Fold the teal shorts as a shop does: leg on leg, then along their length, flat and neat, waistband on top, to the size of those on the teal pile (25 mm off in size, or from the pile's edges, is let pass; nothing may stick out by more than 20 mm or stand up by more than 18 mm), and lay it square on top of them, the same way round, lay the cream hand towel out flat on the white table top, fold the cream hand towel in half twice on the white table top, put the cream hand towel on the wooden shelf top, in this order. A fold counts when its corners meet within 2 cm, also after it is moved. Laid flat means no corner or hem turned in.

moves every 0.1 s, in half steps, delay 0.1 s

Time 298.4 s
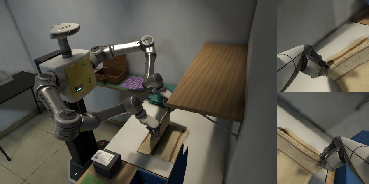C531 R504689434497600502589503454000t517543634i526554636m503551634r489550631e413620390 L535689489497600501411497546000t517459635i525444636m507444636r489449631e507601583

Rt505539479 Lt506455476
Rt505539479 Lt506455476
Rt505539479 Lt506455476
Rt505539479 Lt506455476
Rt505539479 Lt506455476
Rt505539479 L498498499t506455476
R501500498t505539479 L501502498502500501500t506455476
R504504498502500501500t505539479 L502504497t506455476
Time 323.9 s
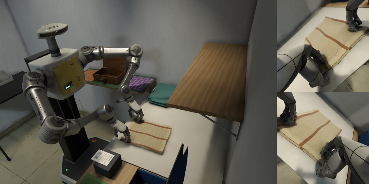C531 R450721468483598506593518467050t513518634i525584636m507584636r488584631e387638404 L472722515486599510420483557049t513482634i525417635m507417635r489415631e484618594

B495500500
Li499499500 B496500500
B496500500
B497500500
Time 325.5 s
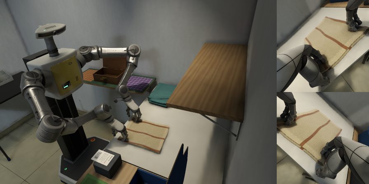C531 R446721471483598506593518467050t513518634i524584636m507584636r488584631e382638406 L468722517486599510420483557050t513482634i525416636m506416635r489415631e480618596

Ri501500499m499499499 B492500500
Lm500501501 B491500500
B491500500
B490500500
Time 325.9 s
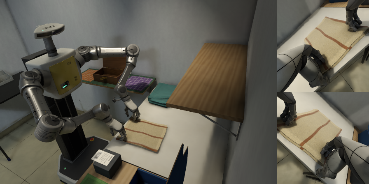C531 R443721472483598506593518467049t513518634i525584635m506583635r488584631e380638408 L465721518486599510420483557050t513482634i525417635m506416636r489415631e477618598

Rm500501501 B491500500
Ri500500501 Li500500501 B492500500
B493500500
Lm500500499 B495500500
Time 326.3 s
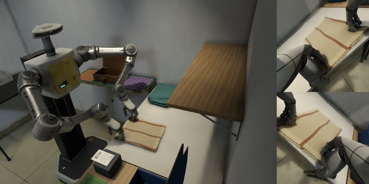C531 R440721474483598506593518467050t513518634i525584635m506584636r488584631e376638409 L461721520486599510420483557050t513482634i525416635m506417636r489415631e474618600

Rm501500500
hold
Ri499499500
Lm500499500
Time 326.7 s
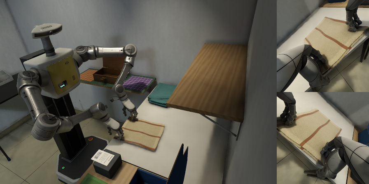C531 R439721474483598506593518467050t513518634i525584636m507584635r488584631e375638410 L461722520486599510420483557049t513482634i525417636m506417635r489415631e473618600

hold
hold
Li500499500m500499501
Rm499500500
Li500499499
Ri501500499
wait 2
R497498500500500497500 L497498500498500499500m500498500
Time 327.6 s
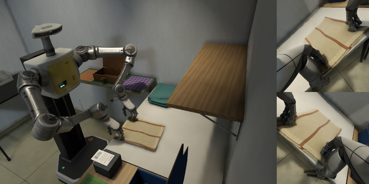C531 R439721474483598506593518467050t513518634i525584635m506584635r488584631e375638410 L461722520486599510420483557049t513482634i525417635m506417635r489415631e473618600

R496500502497500493500 L496500502496500495500
R493502503495500489500 L495502504494500491500
R492504504496500485500 L495504504489500487500i500499501
R490506503494502481500i500500501 L492504504487500483500
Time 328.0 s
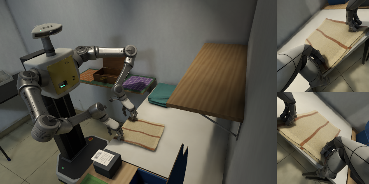C531 R439722474489599504594511467050t513518634i525584635m506584635r488584631e374640410 L460722521491599507419489558050t513482634i525416635m506416635r489415631e473620602

R490506503492500477500 L491508506487500481500i500500501
R490508503490500476500m501500500 L492508504485500479500
R490508503492500477500e485532507 L492508504485500479500m500501500e491542513
R492508504492500477500e485530507 L492510504485500479500e490540510
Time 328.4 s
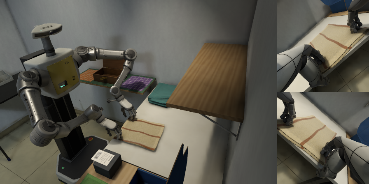C531 R438723475506600498594494467050t513518634i525584636m507584635r488584631e370647410 L460723521505600496419506558051t513482634i525416636m506415635r489415631e471629606

R492508504492500477500e484534508 L493510503485500479500i500501500e489542509
R492510504490500476500e484536508 L493508503485500479500e489542509
R492510504491500474500e486536509 L495508504485500479500e487542508
R492510504493500475500m499499500 L495510504485500479500i500501499e485542507
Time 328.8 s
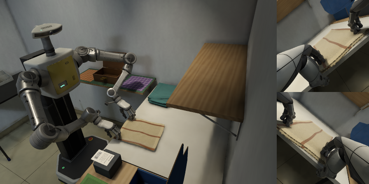C531 R437725475523597492591475468050t513518634i525584636m507584635r488584631e366654412 L459725521520597486421524556050t513482634i525416636m506416635r489415631e468638608

R493508503492500477500 L493510503484500478500m501501501e485542504
R493510503490500476500 L493510503484500478500
R493510503490500476500 L496510502485500479500
R493510503492500477500 L496510502485500479500m500501500
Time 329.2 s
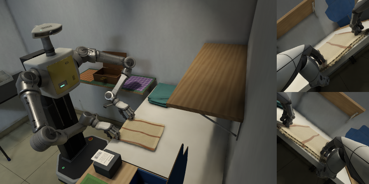C531 R437726475540590486585457470050t513518634i525584636m506584636r488584631e363661414 L459726521535591475426543552050t513482634i525417635m507416636r489415631e465646610

R494510501492500477500 L494510501485500479500
R496510502492500477500e496526516 L496510502485500479500e486534492
R496510502492500477500i499499499m501499499e499524519 L497510500485500479500m499501499
R496508502492500477500e497524518 L497510500487500481500i500500501
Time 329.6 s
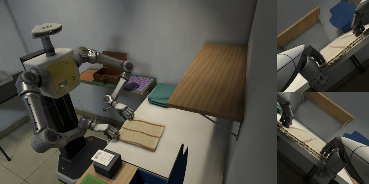C531 R437728476555581481577442473050t513518634i525584636m506584636r488584631e361667417 L459728521548581466434559547050t513482634i525417635m507416636r489415631e462654609

R496506502492500480500e498522516 L497508500487500483500
R496506502494500484500 L497506500491500486500
R497504500497500490500 L497504500493500490500
R498502499499500494500
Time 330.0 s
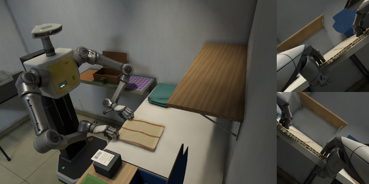C531 R437729476566572477568431476050t513518634i524584635m507584635r488584631e360672420 L460729521557572460441569542050t513482634i525416636m506416635r489415631e459660608

hold
Rm499500501 L500500500i500500499
Ri501500501
hold
Rm500499500
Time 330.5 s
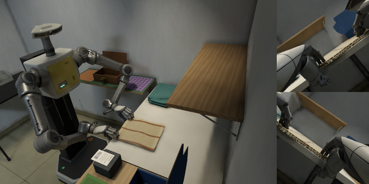C531 R437729476567571477567429476050t513518634i525584635m506584636r488584631e360672421 L460729521557571459442571541050t513482634i525416635m506416635r489415631e458661608

Rt500503500i500497500m500497500r500498500 L497500500t500498500i500502500m500503500r500502500
R496498502t501505500i500494500m500494500r500495500 L496498502t501496500i500504500m500505500r500505500
R495496504t501505500i500494500 L494496501
R495496504t501505500i500494500m500494500r500495500 L494496501t501496500i500504500m500505500r500505500
R495496504t501504500i500493499m500494499r500495500 L493496503t501497500i500504500m500505499r500505500
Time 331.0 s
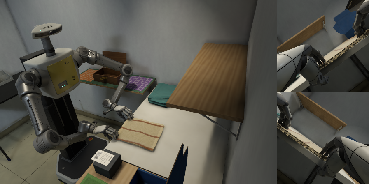C531 R436729476567571477567429476042t514522634i525580636m506580636r489580631e360672421 L459729521557571459442571541044t514479634i525419635m506419636r489420631e458661608

R495494504t501504500i500492499m500493499r500495500 L493494503t500497500i500504500m500506499r500505500
R495494504t501504500i500493499m500493499r500495500 L494494501t500497500i500504500r500505500
R493494503t501504500i499494500r500495500 L494494501t500497500i500504500m500505500r500505500
R493496503t501504500i499495500m500495500r500495500 L496494502t500497500i500504500m500505500r500505500
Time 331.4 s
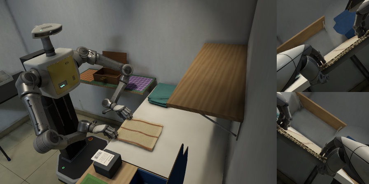C531 R436728477567571477567429476031t515527634i525574635m506574635r489574631e359672421 L458728521557571459442570541036t514475634i525423635m506423635r489426631e458661608

R495496504t501504500i500494500m500495500r500495500 L494494501t500497500i500504500m500505500r500505500
R495494504t501504500i500493500m500495500r500495500 L494494501t501497500i500504500m500505500r500505500
R495494504t501504500i500493499m500494499r500495500 L493494503t501497500i500505500m500505500r500505500
R495494504t501504500i500492499m500494499r500495500 L495494504t501497500i500505500m500506500r500505500
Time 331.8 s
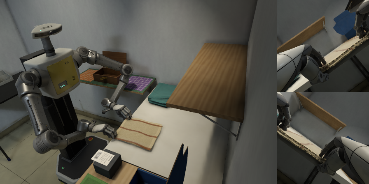C531 R435727477567571477567429476021t515532634i525569636m506570636r489568631e359672420 L457727522557571459442570541029t515472634i525427635m506427636r489432631e458661609

R495494504t501504500i500492499m500494500r500495500 L494494501t501497500i500505500m500506499r500505500
R495494504t501504500m500495500r500495500 L494494501t501497500i500505500m500506499r500505500
R493496503t501504500i499494500m500495500r500495500 L494494501t501496500i500505500m500506499r500505500
R493496503t501505500i499493499m500494499r500495500 L496494502i500505500m500505500r500505500
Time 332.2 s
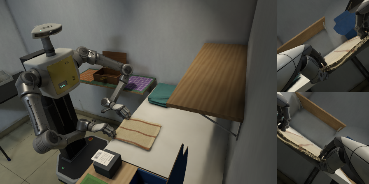C531 R434726478567571477567430476011t516536634i526563636m506564636r489562631e359672420 L456726522557571459442570541019t515469634i525433636m506433635r489439631e458661609

R496494502t501505500i499492499m500494499r500495500 L496494502t501496501i500506500m500505500r500505500
Rt501506500i500491499m500493499r500494500 Li500506500m500506500r500505500
Rt501507499m500494499r500494500 Lt501496500i500506499m500506499r500505500
Rt501503499i499497498m500493499 L500498500t501494500i500506500m500506500r500505500
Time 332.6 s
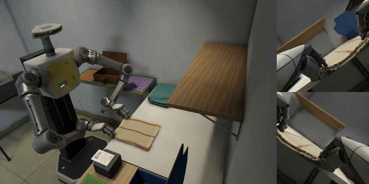C531 R433725478567571477567429476006t516537636i526559637m507561637r489556632e359672420 L456725522557571459442570541010t516465635i525439636m506438636r489445632e458661610

Rt501507498i498495498m500496498r500497499 Lt501493500i500506500m500507500
Rt503523492i496485495m499492496 Li499506499m500507499
Rt505538484i495478491m499489494 Lt501492499i499507498
Rt506546476i494474487m499486492r500499500 Lt502484495i498510496m500507496
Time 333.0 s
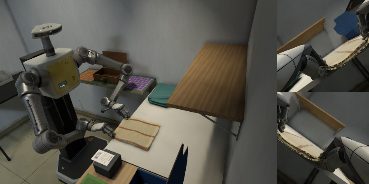C531 R433725478567571477567429476004t516538635i525557636m506559636r489552631e359672420 L456725522557571459442571541004t516463636i526443637m507441637r489449632e458661610

Rt506544477 Lt504469488i495519493m499512494
Rt506543477 Lt506457478i493526488m499516492
Rt506542478 Lt506457477i493527487m498517491
Rt506542478 Lt506457477
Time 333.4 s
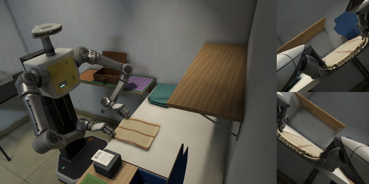C531 R433725478567571477567429476002t517540635i525558637m506559636r488552632e359672420 L456725522558571459442571541001t517460635i524444636m510442637r489449632e458661610

Rt506542478m499486493 Lt506456477
Rt506542478 Lt506457477
R498500499t506542478 L498500499t506457477
R501494498t506542478e508492499 L498496499t506457477
R502488497500502503500t506542478 L501488498t506457477
R502480497t506542478 L504480498503500502500t506457477e511482495
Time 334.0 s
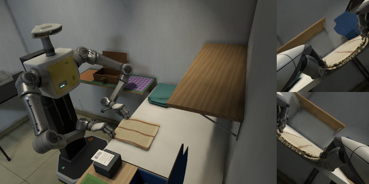C531 R434724478567571477567429476001t517541635i526558637m506559636r488552632e359672420 L456724522557571459442571541001t517460635i526444636m510442637r489449632e458661610

R505474496501502506500t506542478 L505474496t506457477e514476498
R508468496503502507500t506542478 L506470495504498505500t506457477e513474499
R512466494503502507500t506541478 L509466494505496506500t506457477
R513466492503502507500t506541478 L512468494505498506500t506457477
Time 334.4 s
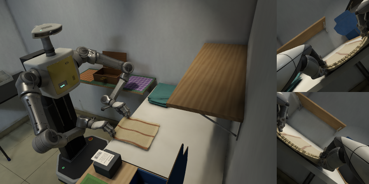C531 R435720477563574477569432474001t517541635i526558637m505559636r488552632e360669418 L458720521556573461440568542001t517460635i526444636m510442637r489449632e461656610

R514468491503502507500t506541478 L515468493505498506500t506457477
R515466489504502508500t506542478e513470485 L516470492504498508500t506457477
R518468488503502510500t506542478 L517470490506498509500t506457477
R521470488503502510500t506541478 L520472490506498509500t506456477e517462497
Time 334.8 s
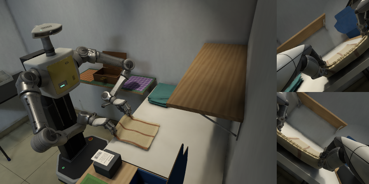C531 R438713475559578478572437472001t517541635i526558637m505559636r488552632e362664415 L461714520552578465435563543001t517460635i526445636m510442637r489449632e463650611

R522470486505502511500t506542478 L520472490506498509500t506456477e517460497
R521472485505502511500t506542478 L521474491506498509500t506456477e514462498
R522472486505502511500t506542478 L523474489507498510500t506456477
R522474486505504511500t506542478 L523476489507498510500t506456477
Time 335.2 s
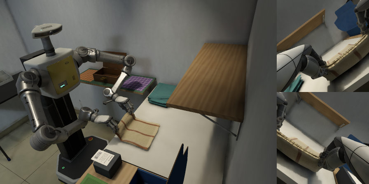C531 R443707472552583479577444469001t517541635i526558637m505559636r488552632e365657412 L465708518547583469431556545001t517460635i526445636m510442637r489449632e466642611

R523472485505504511500t506541478 L523476489507496510500t506456477
R523474485503504512500t506541478 L524476488507496510500t506456477
R524474483505504514500t506541478e517464493 L524478488507498510500t506456477
R524476483506502512500t506541478e516462492 L527478487507496510500t506456477
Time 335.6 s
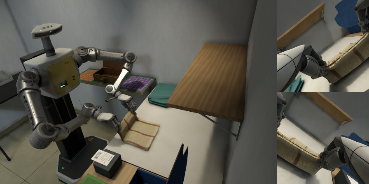C531 R448702469544588481581452465001t517541635i526558637m505559636r488552632e367652411 L470704515541588475425548546001t517460635i526445636m510442637r489449631e468635610

R527476483506502512500t506541478e513464492 L528480488506496512500t506456477
R527480483506504512500t506541478e514468495 L528482488508496513500t506456477
R527484483505504514500t506541478 L528484488509498511500t506456477
R528490481505502514500t506541478 L527490487507498510500t506456477
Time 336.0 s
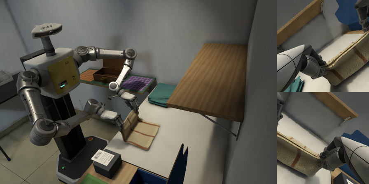C531 R454698466535592485584462461001t517541635i526558637m505559636r488552632e370644409 L476700513533592480420538546001t517460635i526445636m510442637r489449631e470628609

R528494481506502512500t506541478 L528494485506496512500t506456477e507472483
R530496482506504512500t506542478 L531498485508496513500t506456477e508468479
R531496481505504514500t506542478 L531498485509498511500t506456477
R531496481505502514500t506542478 L531498485507498510500t506456477
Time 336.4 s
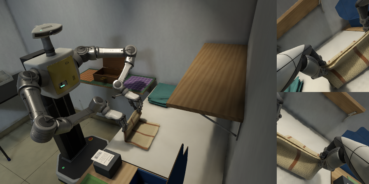C531 R460697463525596488586472458001t517541635i526558637m505558636r488552632e373639409 L482699510525596486416528546001t517460635i526445636m510442637r489449631e472622606

R531498481505502511500t506542478 L529498487506498512500t506456476
R527500483505504511500t506542478e518480506 L525500489506498512500t506456476
R523498485504502508500t506542478 L523500489506498509500t506456477
R517498487503502507500t506542478 L517498493505498506500t506456477
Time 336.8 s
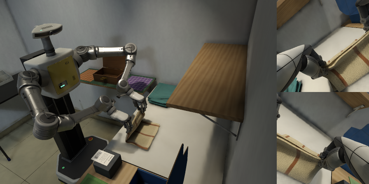C531 R467697459516598492588482455000t517541635i526558637m505558636r488552632e377635410 L488699506516598491413518546000t517460635i526445636m510442637r489449631e473617603

R511498491502502504500t506542478 L511498495t506456477
Rt506542478 L506500499502500501500t506456476
R498500499500500500500t506542478 Lt506456476
R497500498t506542478 Lt506456476
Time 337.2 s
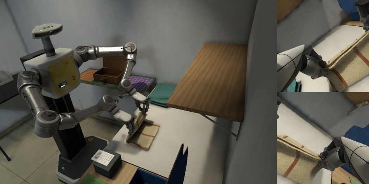C531 R470697458513599494588486454000t517541635i526558637m505558636r488552632e378633411 L491700505512599493412514546000t517460635i526445636m510442637r489449631e473616601

Rt506542478 Lt506456477
Rt506542477i493472486 Lt506456477
Rt506542477 Lt506456476
Rt506542478 Lt506456476
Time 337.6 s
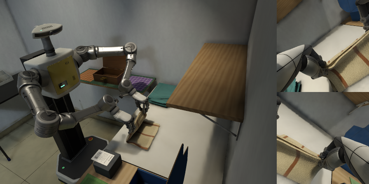C531 R470697458513599494588486454000t517541635i526558637m505558636r488552632e378633411 L491700505512599493412514546000t517460635i526445636m510442637r489449631e473616601

Rt506542478 Lt506456476
Rt506542478 Lt506456476
R500500497499500502500t506542478 L502498501t506456477
R504500495t506542478 L504500501502500501500t506456477
R510502493500500503500t506542478 L510500497503500502500t506456476
R516504492504500505500t506542478 L512502494504500505500t506456476
R520506490503500507500t506542478 L516504492504500505500t506456476
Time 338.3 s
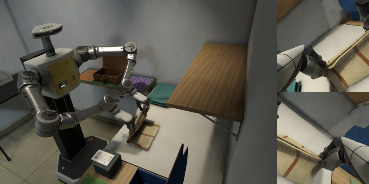C531 R471697457511599494588487454000t517541635i526558637m505558636r488552632e379633411 L492700504511599494412513546000t517460635i526445636m510442637r489449631e473615600

R521508488503500507500t506542478 L519506491504500508500t506456477e503490475
R521508488504500508500t506542478 L519508491506500509500t506456477
R521508488503500510500t506542478 L519508491506500509500t506456477
R521512488505500511500t506542478 L519512491506500509500t506456476
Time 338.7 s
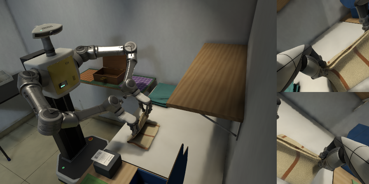C531 R476699455506600498589494454000t517541635i526558637m505558636r488552632e381632413 L496701502505600497412506546000t517460635i526445636m510442637r489449631e473613597

R518516488506500509500t506542478e521494515 L519514491506500509500t506456476
R517518490506500509500t506542478m500486493 L516516492506500509500t506456477m495517492
R517518490505500511500t506542478 L516516492506500509500t506456477
R515518489505500511500t506542477 L513518492506500509500t506456477
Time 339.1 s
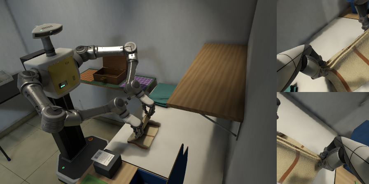C531 R480703453498600502589503454001t517541635i526558637m505559636r488552632e385631415 L500705501498600501411498546000t517460635i526445636m510442637r489449631e474613592

R514518491504500508500t506542477 L515516493504500508500t506455476i492525487
R514518491503500507500t506542477 L512514494504500508500t506455476
R512516494503500507500t506542477 L510512493503500507500t506455476
R507510493504500505500t506542477 L508510496504500505500t506455476
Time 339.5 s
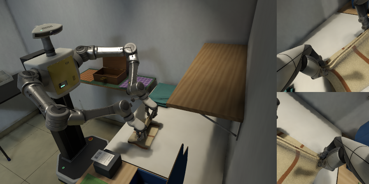C531 R484707451491599505588511454001t517541635i526557637m506559636r488552632e389631419 L503709499491599505412490546000t517461635i526446636m510443637r489449631e474613588

R504506495t506542477 L504508498t506455476
R502504497t506542477 L501502498502500501500t506455476
R500502500500500500500t506542477 L499500502t506455476
R497498500t506542477 Lt506455476
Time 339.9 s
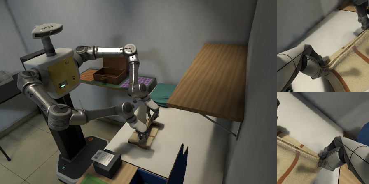C531 R485709450488599507588514455001t517541635i526557637m506559636r488552632e390632420 L504711498488599506412486546000t517461635i526446636m510443637r489449631e473614585

Rt506542477 Lt506455476
Rt506542477 Lt506455476
Rt506542477 Lt506455476
Rt506542477 Lt506455476
Rt506542477 L499498502t506455476
R500502500499500502500t506542477 L502500501t506455476e499496487
R502504497500500503500t506542477 L503504500500500503500t506455476e499498484
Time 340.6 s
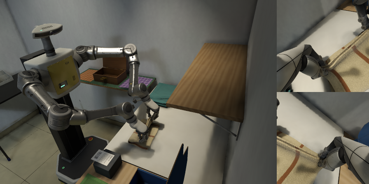C531 R485709450488599507588514454001t517541635i526557637m506559636r488552632e390632420 L504711498488599506412486546000t517461635i526446636m510443637r489449631e473614585

R506506495502500504500t506542477 L505506496502500504500t506455476
R507510493502500504500t506542477 L506508495502500504500t506455476
R509512491502500504500t506542477 L509508494502500504500t506455476
R507512493502500504500t506542477 L509510494504500505500t506455476
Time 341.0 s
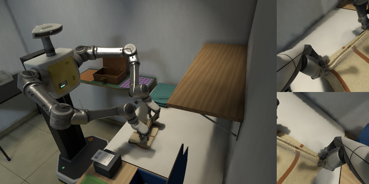C531 R487711449485599508588517455001t517541635i526557637m506559636r488552632e392633422 L506712497486599507412484545000t517461635i526446636m510443637r489449631e473614582

R507514493502500504500t506542477 L511510495504500505500t506455476
R509514491502500504500t506542477 L508512496502500504500t506455476
R510514493502500504500t506542477 L508514496502500504500t506455476
R509514494502500504500t506542477 L508514496502500504500t506455476
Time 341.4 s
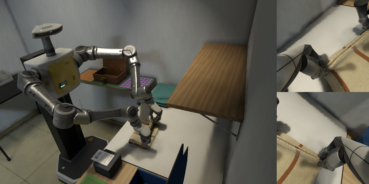C531 R489715448482598510587521455001t517541635i526557637m506559636r488552632e394634425 L508715496482598509413480545000t517461635i526446636m510443637r489449631e473615578

R507516493502500504500t506542477 L508512496502502504500t506455476
R506516495502500504500t506542477 L507512497503500502500t506455476
R505512494500500503500t506542477 L507512497503500502500t506455476
R504510495500500503500t506542477 L504510498t506455476
